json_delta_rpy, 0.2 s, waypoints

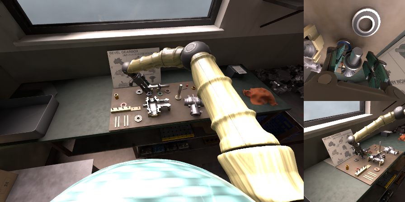R 869 12 61, 6 -54 -84, 99 11 0, 62. Base. Head -2 49. Camera 129 -3 740, 66 -2 -75, -3 -100 0

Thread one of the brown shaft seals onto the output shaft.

{"arm": {"position": {"x": 0.8, "y": -7.5, "z": 26.6}, "rotation": {"roll": 11.3, "pitch": 2.7, "yaw": 0.9}, "grip": 0.60}, "head": {"pan": 0.7, "tilt": 0.0}}
